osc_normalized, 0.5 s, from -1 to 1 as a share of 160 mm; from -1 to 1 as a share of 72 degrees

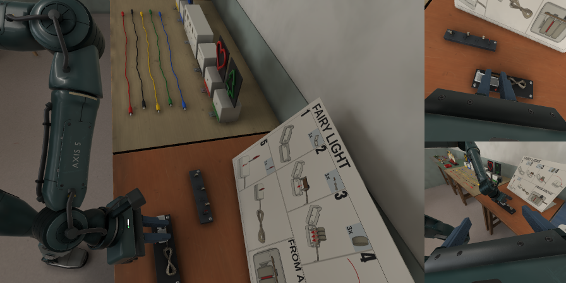R 373 -196 1070, 28 90 -35, 95 -22 21, 110. L 538 115 856, 63 30 -71, 41 -91 -1, 19. Base. Camera 606 -29 1390, 0 61 -79, 98 15 12

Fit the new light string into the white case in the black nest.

[0.000, 0.000, 0.000, 0.000, 0.000, 0.000, -1.00, -0.021, -0.031, -0.072, 0.000, 0.000, 0.000, 1.00, 0.000, 0.000, 0.000]
